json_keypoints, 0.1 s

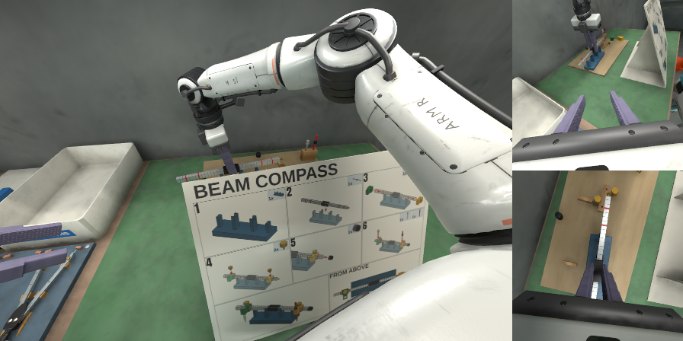R 567 -141 90, -3 -21 -98, -99 13 0, 17. L 428 228 160, 29 -76 -57, -93 -36 0, 60. Base. Head -25 42. Camera 146 -35 463, 68 -31 -67, -42 -91 0
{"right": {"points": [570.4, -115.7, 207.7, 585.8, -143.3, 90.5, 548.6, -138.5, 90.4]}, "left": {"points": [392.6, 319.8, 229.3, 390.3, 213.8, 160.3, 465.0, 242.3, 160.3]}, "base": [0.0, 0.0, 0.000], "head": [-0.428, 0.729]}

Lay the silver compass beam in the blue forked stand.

{"right": {"points": [570.0, -114.9, 203.0, 576.9, -141.4, 85.7, 556.8, -138.8, 85.7]}, "left": {"points": [392.6, 319.8, 229.3, 390.3, 213.8, 160.4, 465.0, 242.4, 160.4]}, "base": [-0.1, 0.0, 0.000]}
